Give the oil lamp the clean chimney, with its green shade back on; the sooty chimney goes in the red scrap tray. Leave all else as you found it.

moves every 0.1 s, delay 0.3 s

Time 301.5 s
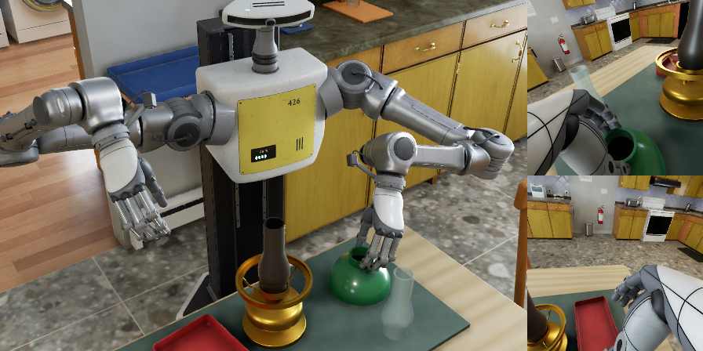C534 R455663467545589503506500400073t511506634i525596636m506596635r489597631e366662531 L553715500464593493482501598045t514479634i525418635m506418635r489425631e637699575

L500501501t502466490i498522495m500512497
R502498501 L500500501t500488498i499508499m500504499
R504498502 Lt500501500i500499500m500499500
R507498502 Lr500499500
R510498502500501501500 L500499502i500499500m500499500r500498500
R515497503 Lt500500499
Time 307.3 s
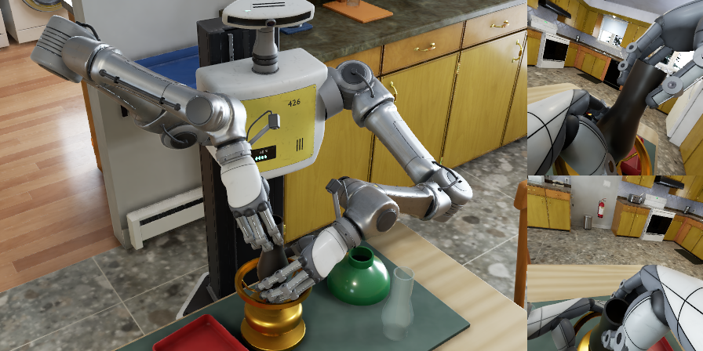C534 R504674469536593501502500400029t515530633i526573635m506577635r489569631e406608527 L503699469416553511520511597099t510504634i525389635m506388636r491390632e606711550

R500459501t504540482 Lt498516496r496497499
R493462492500501500500t504539482m499482494 L500499504t498516496
R482467481500502500500t504539482 L501493504
R473479472500504500500t504539482 L504481503501499500500
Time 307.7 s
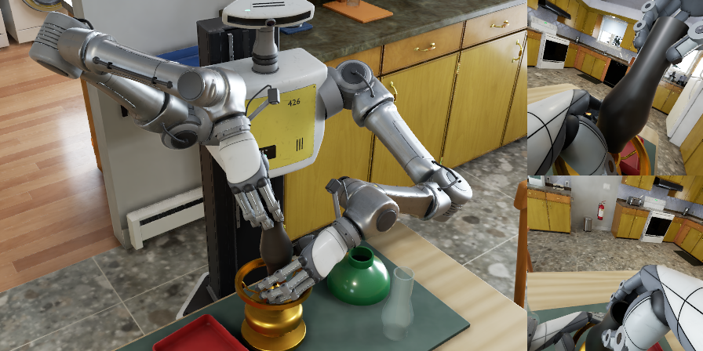C534 R504660469536593501502500400028t515530633i526571635m507578635r489569631e405607529 L503699469416553511520512597096t510501634i525389635m506388636r490388631e606711550

R468493467500505500500t504539483 L510471503501497499500r501500500
R467502465499505500500t504539483 L521468501501493497500t500503500r502501500
R467507465499505501500t504539483e492513490 L530473499503490494500t501495503r502502500
R470516468500505501500t504539483 L536477499504487491500t501493503
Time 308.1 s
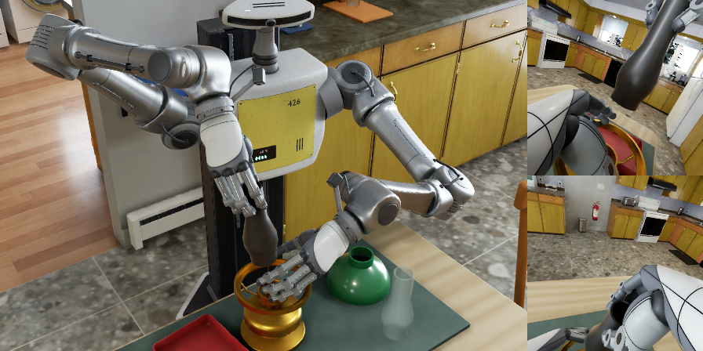C534 R495649459536593500498501400028t515531633i526571635m506578636r489569631e403609530 L504694470416553511519511598104t508514631i525389635m506388636r486386631e607709549

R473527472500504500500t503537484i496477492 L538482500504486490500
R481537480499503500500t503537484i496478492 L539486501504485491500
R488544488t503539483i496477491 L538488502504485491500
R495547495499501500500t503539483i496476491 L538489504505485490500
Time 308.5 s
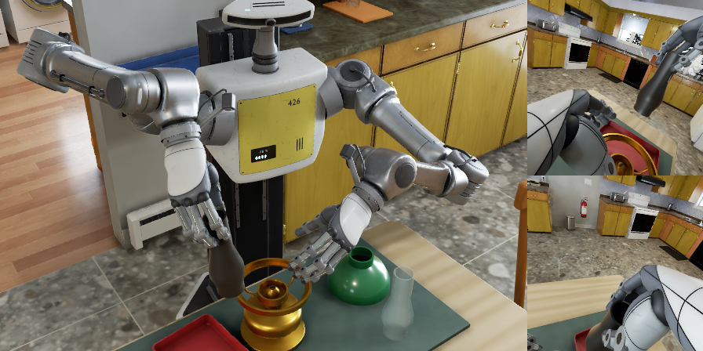C534 R481655444535594498491501400028t515530633i526571635m506578636r489569631e398614527 L518684469421561499503505600104t509511633i525389635m506388636r488388631e614699550

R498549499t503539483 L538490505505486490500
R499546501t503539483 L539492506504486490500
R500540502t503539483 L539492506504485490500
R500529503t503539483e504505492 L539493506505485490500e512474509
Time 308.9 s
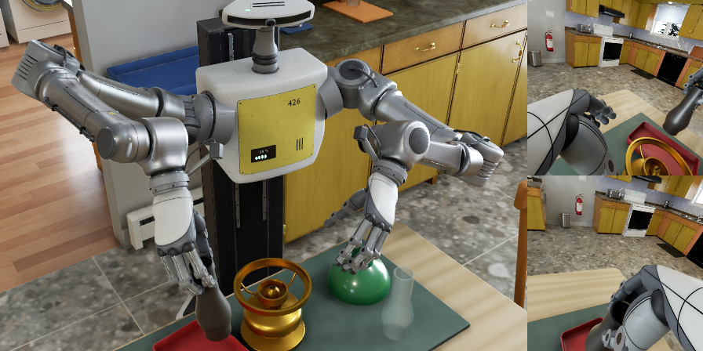C534 R477674438535593496489500401028t515530633i525571635m506578636r489569631e396619524 L535679469432572487481499598104t509510633i525389635m506388636r489388631e621689554

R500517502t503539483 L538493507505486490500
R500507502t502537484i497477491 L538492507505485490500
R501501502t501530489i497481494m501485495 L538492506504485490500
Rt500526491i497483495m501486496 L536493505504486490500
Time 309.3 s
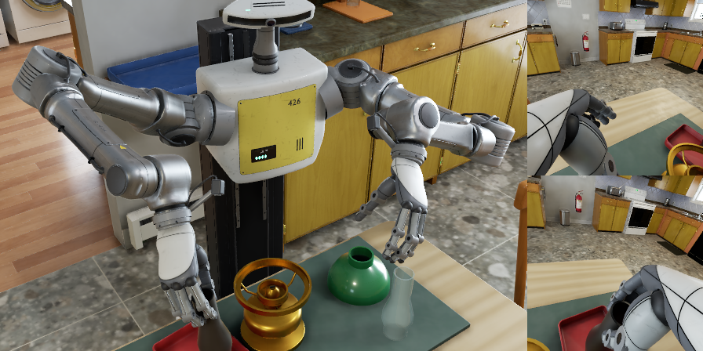C534 R476691438535593496489500401028t515530633i525571635m506577635r489569631e397621521 L553677471447582479459497591104t509510633i525389635m506388636r489388631e628679558

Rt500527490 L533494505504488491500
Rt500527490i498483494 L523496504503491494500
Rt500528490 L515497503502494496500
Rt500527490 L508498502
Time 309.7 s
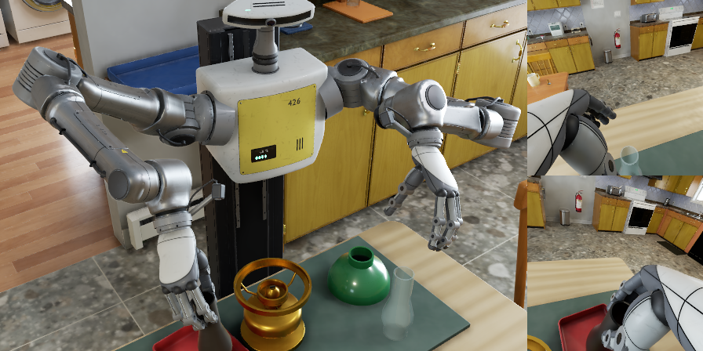C534 R477692438536593496489500401029t515529633i525572635m506577636r489569631e397621520 L570674473464590474440499580104t509510633i525389635m506388636r489388631e631670562

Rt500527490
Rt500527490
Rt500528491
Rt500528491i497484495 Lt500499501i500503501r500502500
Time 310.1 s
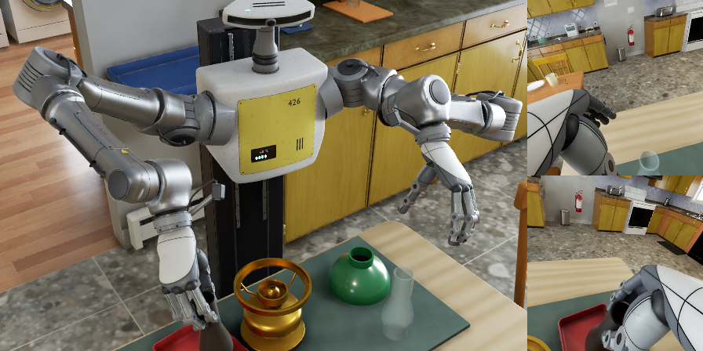C534 R477692438536593496489500401028t515529633i526571635m507577636r489569631e397621520 L576673473470592474434500575104t509510633i525389635m506388636r489388631e632666563

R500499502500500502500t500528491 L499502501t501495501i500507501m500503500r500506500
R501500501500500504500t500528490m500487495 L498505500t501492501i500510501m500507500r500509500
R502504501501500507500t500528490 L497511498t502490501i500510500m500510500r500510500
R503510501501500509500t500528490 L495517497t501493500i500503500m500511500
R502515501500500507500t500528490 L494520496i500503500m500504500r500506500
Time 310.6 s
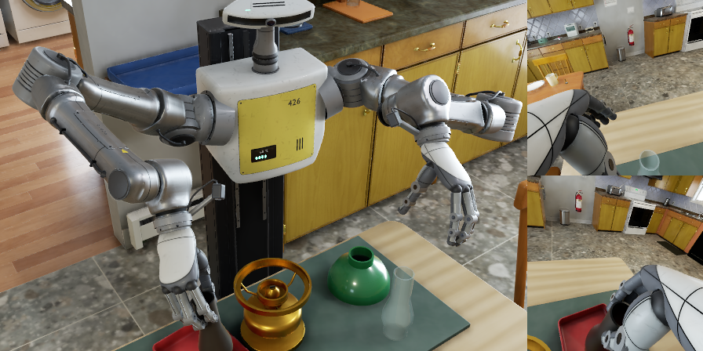C534 R476692438535594496489500401029t515529634i525571635m507577636r489569631e397621520 L575674473470592474434500575101t509508634i525392636m506389636r489391631e632666563

R500517502t499528490 L494520496t501497499i500503500m500504500
R499514502t499528490 L494515497t500499499m500503499
R500509502t499528490 L496509499t500497500
R501505502t499528490 L499504500t499500500i500499500m500501500e500500499
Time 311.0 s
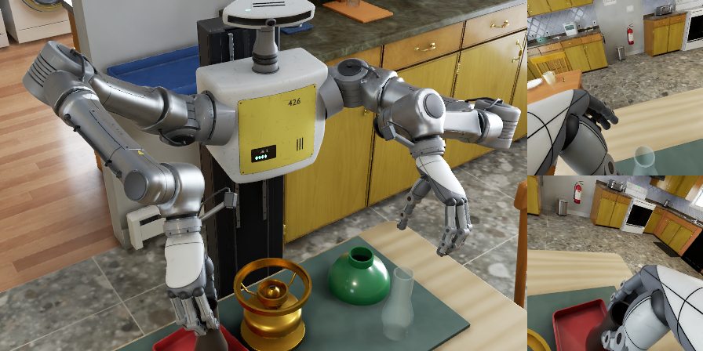C534 R477696438524597497489500401029t515529634i525571635m507577635r489569631e404618518 L573681471470592474434500575081t511498635i525401636m506401636r489401631e631671561

R501501502t499528490 Lt500487500i500507500m500504500
Rt500532488i497482494m500486495 Lt500499500i500500499m500501501
Rt501536485i497479492m500484494 Lt500492500i500504500m500503500
Rt501533487i497481493m500486495 L500500501t500502500i500500499m500501500r500502500
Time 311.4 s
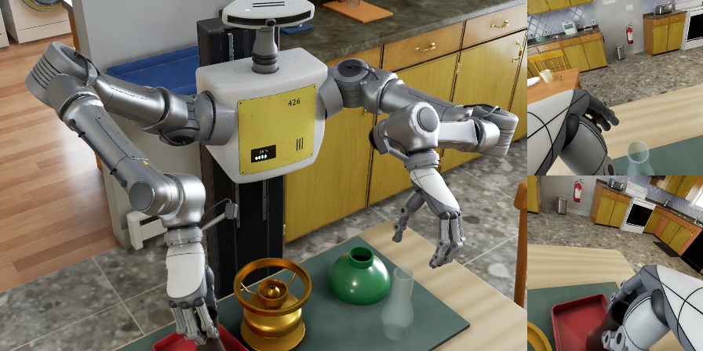C534 R477701438524597497489500401028t515529633i525571635m507577635r489569631e405618517 L571686470470592474434500575076t511496634i525404636m506403635r489403631e630673560

R500500501t500514496i499492498m500494498 L499503500t500498500i500505500m500505500r500505500
Rt500499500i500501500m500499500 L498508499t500498500i500505500m500505500r500506500
R500499501t500499500m500501500r500501500 L495517496i500506501m500505500r500506500
Rt500499500i500501500 L492525493i500505500m500505500r500505500
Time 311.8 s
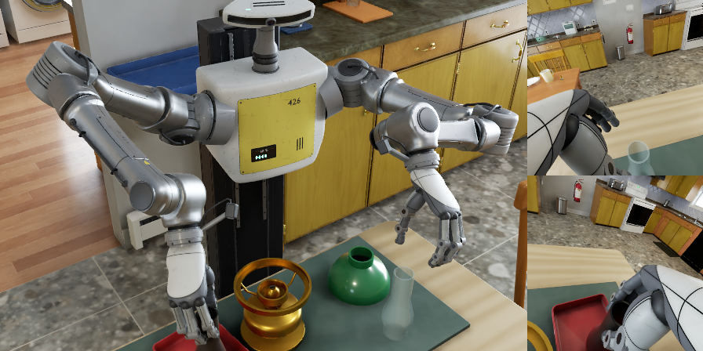C534 R477701438524597497489500401028t515530633i526571635m507577635r489569631e405618517 L572686470470592474434500575067t512489634i525407635m506406635r489403631e630673560

Rm500501500r500502500 L491527493t501497500i500505500m500505500r500505500
R501498502t500498500i499502500m500502500r500503500 L492525495i500505500m500505500r500505500
R501494502t499493500i499507500m500506500r500508500 L494519496t501496500i500505500m500505500r500505500
R501489502t498490500i499512499m500509499r500514500 L496513498t501496500i500505500m500505500r500505500
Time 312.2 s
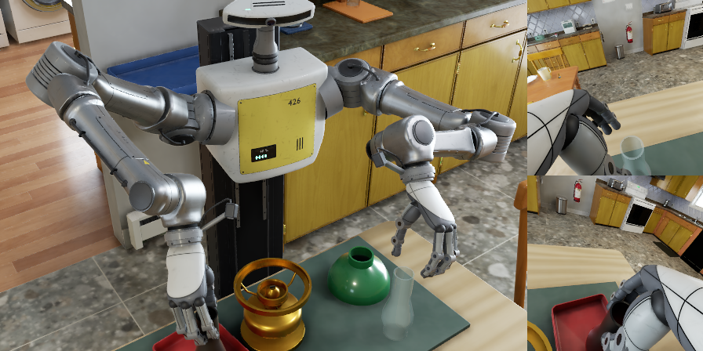C534 R477701438524597497489500401033t515527634i526573635m507579636r489569631e405618517 L569693467470592474434500575058t512487634i525414636m506412635r489411631e628677559

R500479502t498489501i499513500m500510500r500514500 L498507500t501496500i500506500m500505500r500504500
R500469502t498490500i500511500m500510500r500514500 Lt501495500i500505500m500505500r500504500
R496462507500499498500t498490500i500509500m500510500r500512500 Lt501495500i500505500m500505500r500504500
R490459513500498495500t499491500i500508500m500508500r500509500e470511514 Lt501495500i500506500m500505500r500504500
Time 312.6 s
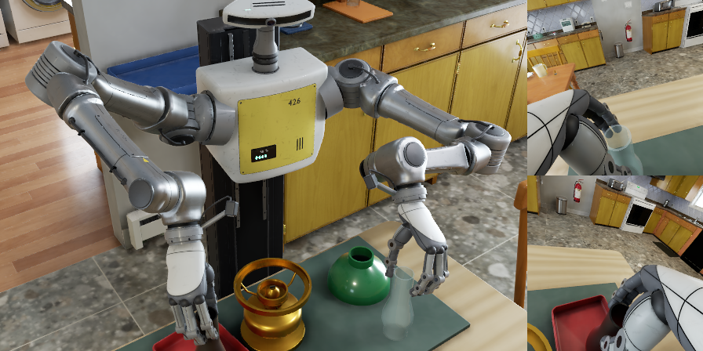C534 R477699438524597497489500401045t514521634i525580635m507585635r489578631e405618518 L566702465470592474434500575048t513483634i525420636m506419635r489417631e626683557

R480465522500497491500i500505500m500504500r500505500 Lt501495500i500506500m500505500r500504500
R472474530500495488500m499500500 Lt500499500i500501500m500505500r500504500
R469481535500494486500m500498500 Lm500505500r500504500
R469485536500494485500m500498500 Lt501485497i499509498m500503499r500506500
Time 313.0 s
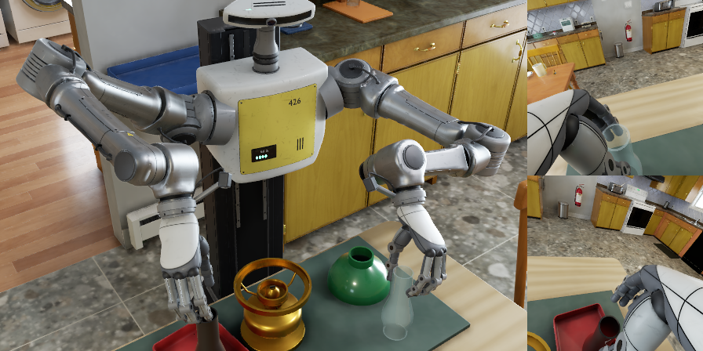C534 R475684441528596497490500400071t512509634i525594635m507597635r489594631e397619523 L566703465470592474434500575036t514478634i525427636m506425635r489422631e626684557

R472487533500494486500 Lt503469491i498518495m500507497r500508500
R476489528500495488500m500499500e474564514 Lt503468491
R483492521501496492500 Lt503466489i498520493m500510496
R489495515501497495500 Lt503467489i497522492
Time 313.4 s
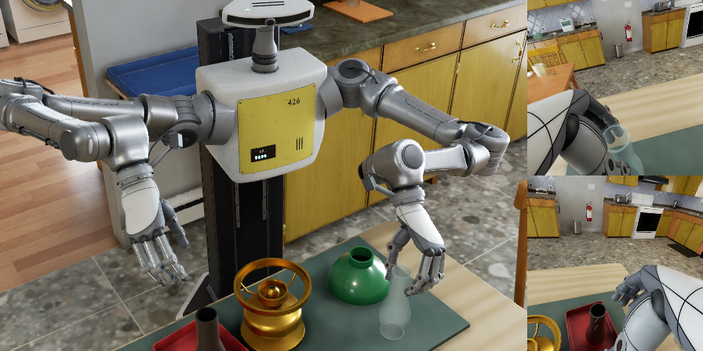C534 R464675452544590499497500400075t511506634i525596635m506597635r489596631e371645532 L566703465470592474434500575035t514479635i525428636m506429636r489427631e626684557

R495497508 Lt503466488m500511495
Lt503466488
Lt503465487i497523491
Lt503464487i497524491m500512495
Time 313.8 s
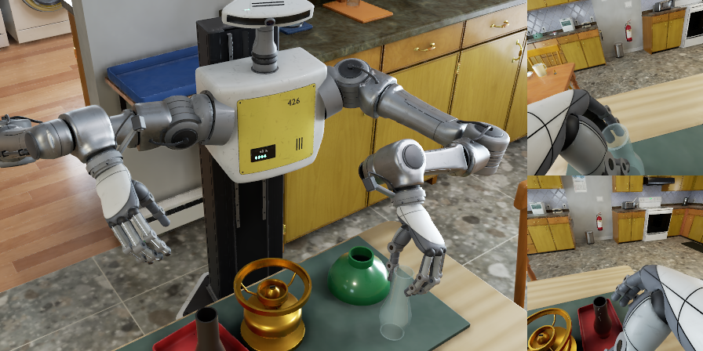C534 R455671463558581502504500400074t511505634i525596635m506596635r489596631e363667537 L566703465470592474434500575030t514475634i526428636m506428636r489434631e626684557

Lt504463486
L500494501t504462486i497525491
L500488501t504462485i497526490m500513495
L501477502t504461485e499484497
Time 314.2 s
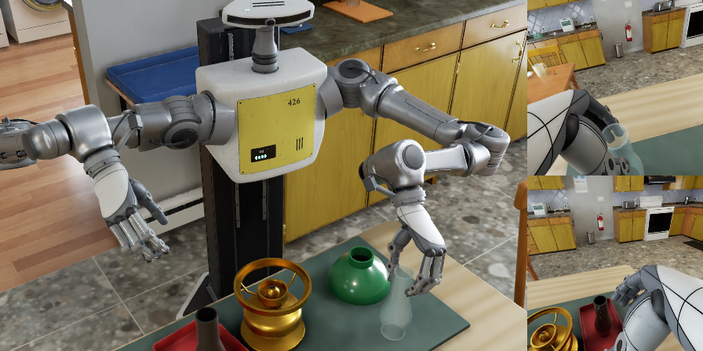C534 R454671464559581502504500400074t511505634i525596635m506596635r489596631e362668537 L566703465470592474434500575030t514474634i525428636m506428635r489434631e626684557

L501466502t504460484e498475495
L500455502t504458483i497528489m499514495
L500449502t505457482
L497447501t504457481i498529488m500514494
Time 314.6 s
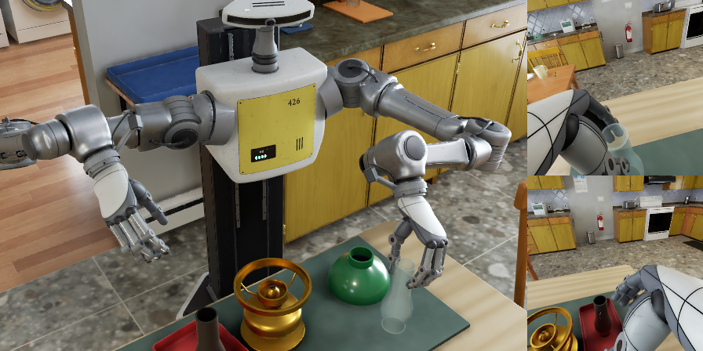C534 R454671463559581502504500400074t511505634i525596635m506596635r489596631e362668537 L566696465470592474434500575030t514474634i524428636m506428635r489434631e626680557

L491449502500502499500t504457481i498529488
L480455502500504499500t504457482
L468462502500505500500t504458482m499515494
R500499502 L458475501500507500500t504457482e476481484
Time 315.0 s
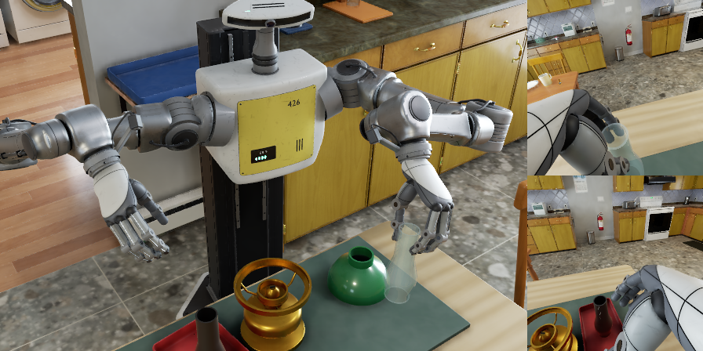C534 R454670464559581502504500400074t511505634i525596635m506596635r489596631e362668537 L565674465470592474434500575029t515474634i529429636m506428635r489434631e624667554

L452489502500508499500t504457481e474487483
L450497502500509499500t504457481e472493482
L449500502500509500500t504457481e472496483
L449500502500509500500t504457481
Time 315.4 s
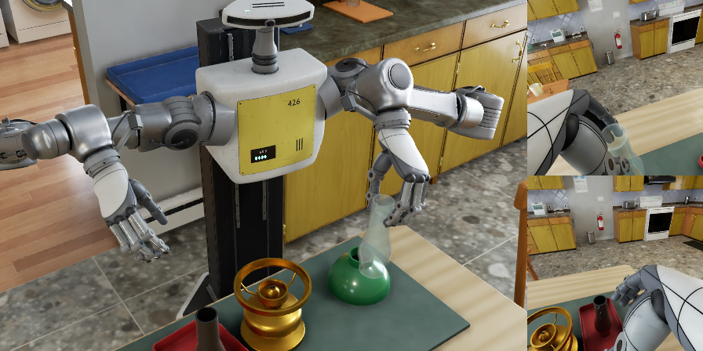C534 R454670464559581502504500400074t511505634i525596635m506596635r489596631e362668537 L550661465469592477442500581030t515474634i523428636m506428635r489434631e615656548

L449500502500509500500t504457482
L449501502500509500500t503457482
L451503502500508500500t503457482
L459510502499507500500t503457482
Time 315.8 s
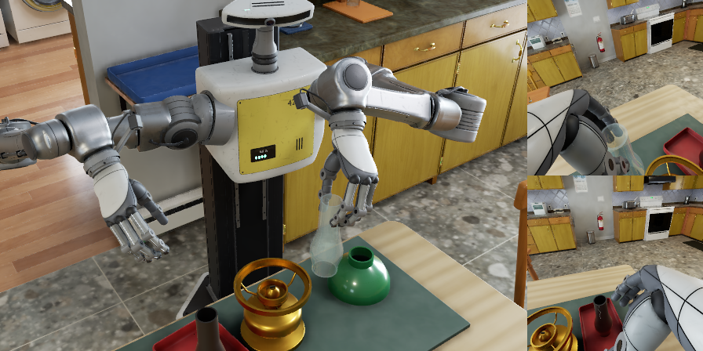C534 R454671464559581503504500400074t511505634i525596635m506596635r489596631e362668537 L527661465467593482453500588030t515474634i523428636m506428635r489434631e603653541

L471517502499505501500t503457482
L485519502500503501500t503457482
L495515502t503457482
L500507502t503457482
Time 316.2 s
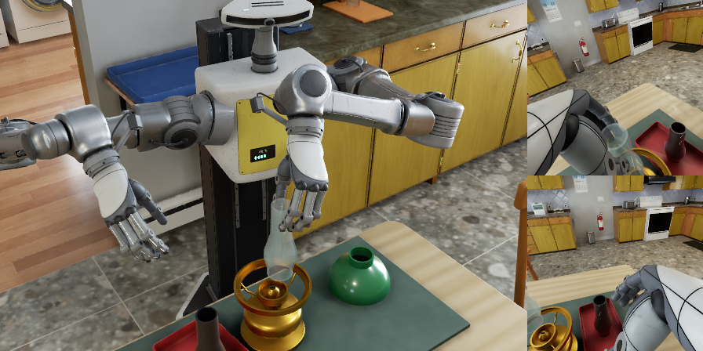C534 R454671464559581502504500400074t511505634i525596635m506596635r489596631e362667537 L509664465466593486463500593030t515474634i523428636m506428635r489434631e589653535

L501502502t502457482
Lt502457482
L501499501t502457482
Lt502457482
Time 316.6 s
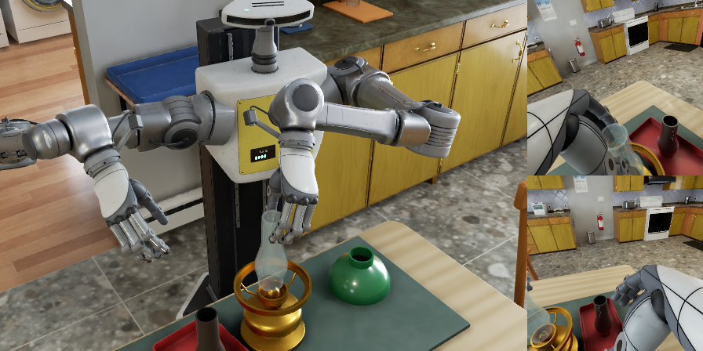C534 R454671464559581502504500400074t511505634i525596635m506596635r489596631e362667537 L505670466465593487465500594030t515474634i523428636m506428635r489434631e588657534

Lt502457482
L501499501t502457482
L502501501499500499500t502457482
L502503500499500498500t501457482
L501504500t501457482
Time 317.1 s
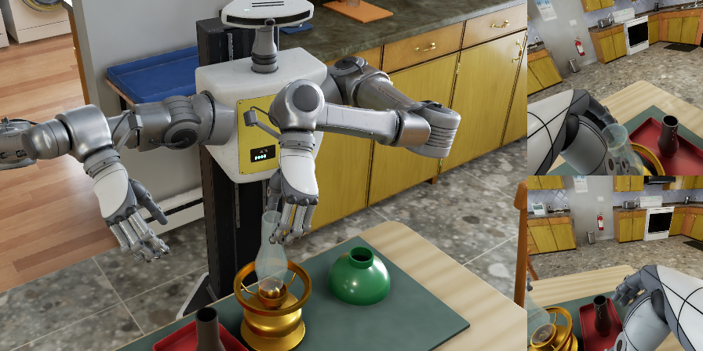C534 R454671464559581502504500400074t511505634i525596635m506596635r489596631e362667537 L505671465465593487465500594030t515474634i523428636m506428635r489434631e588658534

L500505501t501457482
L501505502t501457482
L501504502t501458482
L501504502t501458482
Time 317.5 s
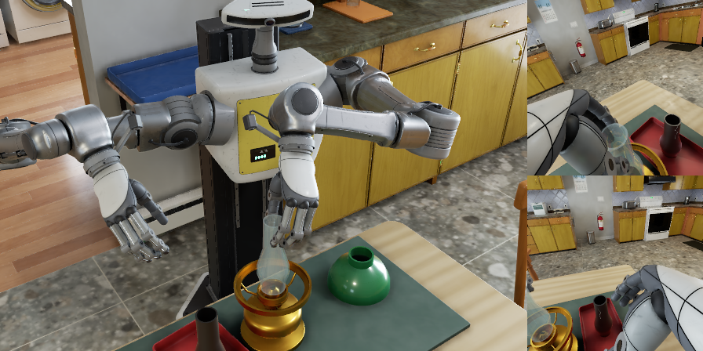C534 R454671464559581502504500400074t511505634i525596635m506596635r489596631e362667537 L505672465467593486465501594030t515474634i523428636m506428635r489434631e588658534

L500505502t501458482e500501500
L500507502t500458482
L500511501t500458482
L501515501t500458482
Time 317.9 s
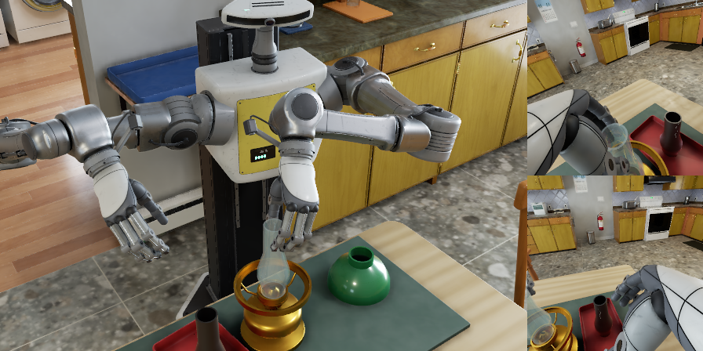C534 R454671464559581502504500400074t511505634i525596635m506596635r489596631e362667537 L505674465467593486465501594030t515474634i523428636m506428635r489434631e589660534

L501517501t500457482
L501514500t500458482
L501511500t505456481i498528489m500513495
L501506500t505456481
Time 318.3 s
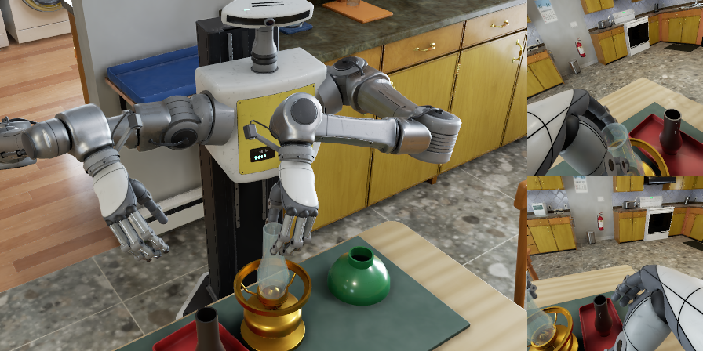C534 R454670464559581502504500400074t511505634i525596635m506596635r489596631e362668537 L505677465467593486465502594030t515474634i523428636m506428635r489434631e589661534

L501502500t505456481
L501500500t505456481
L501499501t505456481
L501499502t505456481
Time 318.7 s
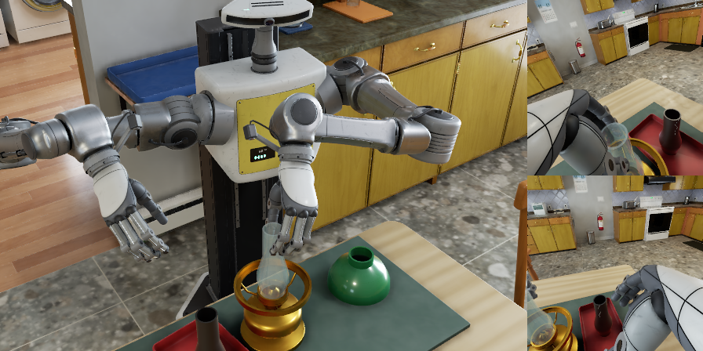C534 R454671464559581502504500400074t511505634i525596635m506596635r489596631e362667537 L505677465467593486465502594030t515474634i523428636m505428635r489434631e589662534

L501499502t505456481
Lt505456481
Lt505456481
L501500501t503472491i499518494m501508497
L501502501t500495499i500503499m500502499
L501503502t500501500i500499500m500499500r500499500
hold
L500502501i499500500m500499500r500498500
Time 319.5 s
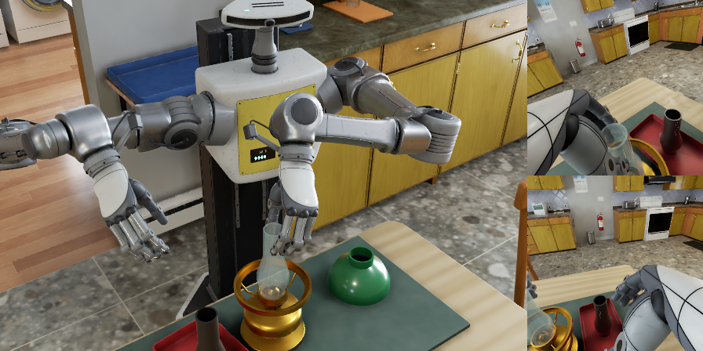C534 R454671464559581502504500400074t511505634i525596635m506596635r489596631e362668537 L505677465467593486465501594030t515474634i523428636m505428635r489434631e589661534

L500500501t500501500i499499500m500499500r500498500
L500498501t499503500i499496500m500496500r500496500
L501493501t499506500i500492500m500491501r500489500
L501483501t499508500i501490499m501488500r500487500
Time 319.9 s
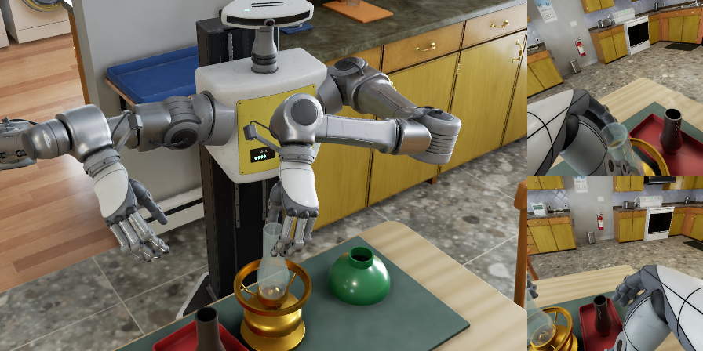C534 R454671464559581502504500400074t511505634i525596635m506596635r489596631e362668537 L505677465467593486465501594034t514476634i524426636m505426635r489433631e589661534

L500470502t499508500i501491499m501489500r500486500
L504463505t499508500i501491500m501490500r500486500
L516464512500501500500t499508500i501491500m500490500r500487500e509478507
L528472519500502500500t498509500i501490500m500489500r500488500
